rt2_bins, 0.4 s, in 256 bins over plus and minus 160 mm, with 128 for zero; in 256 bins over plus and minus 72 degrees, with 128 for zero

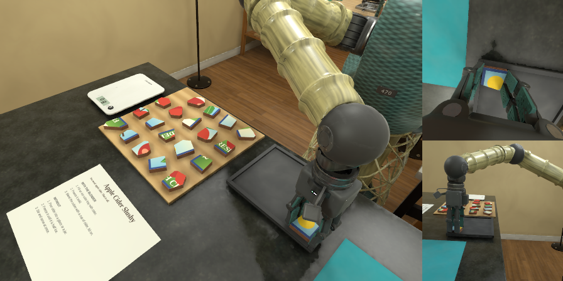R 855 -8 40, 1 1 -100, -27 -96 -1, 46. Camera 1183 5 505, -58 -46 -68, -62 78 0

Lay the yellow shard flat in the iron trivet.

0 129 129 128 128 128 128 161
